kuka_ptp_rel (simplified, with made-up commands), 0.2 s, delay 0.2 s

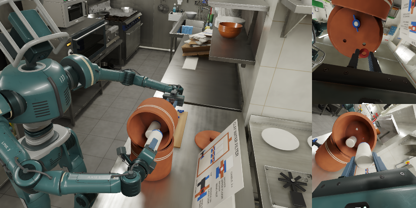R joints 72 12 -69 48 -31 72 -153, 555 70 295, -24 96 -10, 40 19 90, 48. L joints 25 66 -26 64 -15 90 83, 460 399 274, 25 -96 10, 97 26 -1, 28. Torso joints 488. Base. Camera 923 -566 919, -42 75 -51, 86 51 4

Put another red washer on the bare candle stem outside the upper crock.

R: PTP_REL {A1 -0.28, A2 -4.25, A3 -0.21, A4 -2.25, A5 -0.96, A6 -2.12, A7 -0.35}
R: GRIP(38.8)
L: PTP_REL {A1 -0.06, A2 0.00, A3 -0.02, A4 0.98, A5 0.01, A6 -0.94, A7 0.17}
L: GRIP(0.3)
